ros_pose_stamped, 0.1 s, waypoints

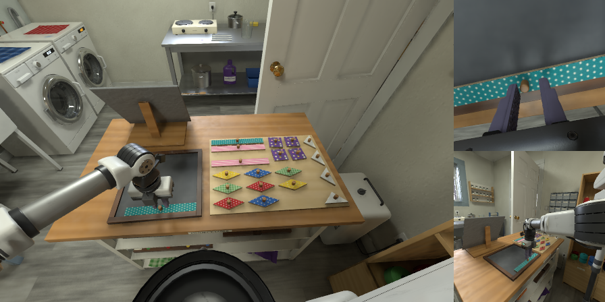R 579 102 867, 1 0 -100, -20 -98 0, 26. Base. Camera 246 -22 1431, 65 -19 -74, -28 -96 0
pose: {position: {x: 0.5792, y: 0.1024, z: 0.8667}, orientation: {x: -0.995, y: 0.101, z: -0.004, w: 0.001}}
gripper: {position: 0.0262}
base: {forward: 0.0000, left: 0.0000, turn_left: 0.000}

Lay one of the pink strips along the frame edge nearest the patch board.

pose: {position: {x: 0.5972, y: 0.0560, z: 0.8803}, orientation: {x: -0.994, y: 0.107, z: -0.004, w: 0.001}}
base: {forward: 0.0000, left: 0.0001, turn_left: 0.000}
